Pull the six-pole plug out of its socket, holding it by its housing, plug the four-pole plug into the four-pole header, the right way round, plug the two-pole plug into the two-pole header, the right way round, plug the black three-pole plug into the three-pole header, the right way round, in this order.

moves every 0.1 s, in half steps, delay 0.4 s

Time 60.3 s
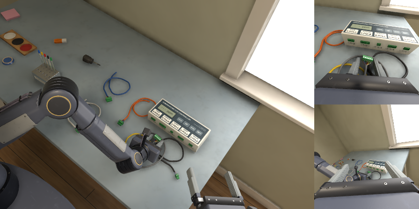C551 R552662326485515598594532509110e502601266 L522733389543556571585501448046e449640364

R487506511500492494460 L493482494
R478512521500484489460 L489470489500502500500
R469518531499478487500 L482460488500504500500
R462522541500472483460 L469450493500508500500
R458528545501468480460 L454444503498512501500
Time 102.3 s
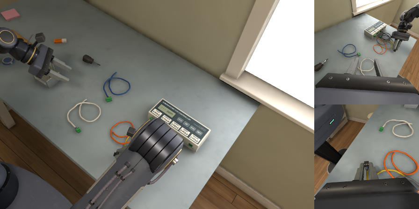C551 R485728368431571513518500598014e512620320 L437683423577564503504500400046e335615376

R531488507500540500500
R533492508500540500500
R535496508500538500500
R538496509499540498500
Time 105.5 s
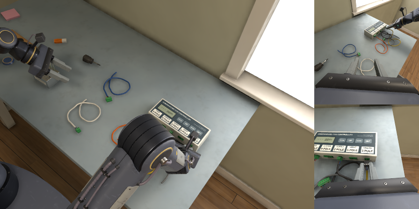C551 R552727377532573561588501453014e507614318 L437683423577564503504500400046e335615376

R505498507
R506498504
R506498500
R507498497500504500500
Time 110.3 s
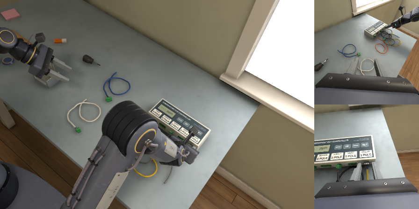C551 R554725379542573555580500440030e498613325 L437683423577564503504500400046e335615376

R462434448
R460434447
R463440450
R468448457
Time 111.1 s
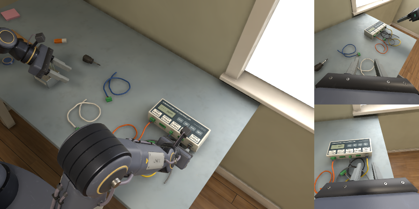C551 R542701364542572555580500440030e485595296 L437683423577564503504500400046e335615377

hold
R499498498
hold
hold
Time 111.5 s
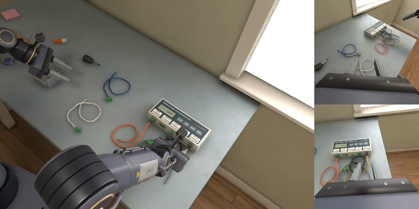C551 R538694358542573555580500440030e481592287 L437683423577564503504500400046e335615377

hold
hold
hold
hold
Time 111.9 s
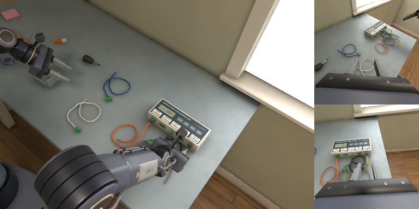C551 R538694358542573555580500440030e481592287 L437683423577564503504500400046e335615377

hold
hold
hold
hold
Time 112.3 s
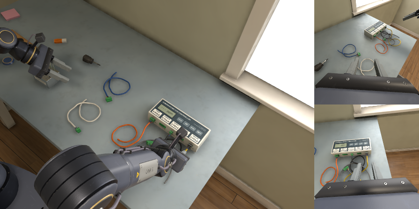C551 R538694358542573555580500440030e481592287 L437683423577564503504500400046e335615377

hold
hold
hold
hold
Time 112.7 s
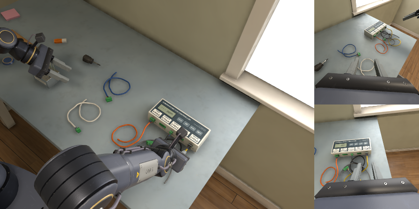C551 R538694358542573555580500440030e481592287 L437683423577564503504500400046e335615377

done
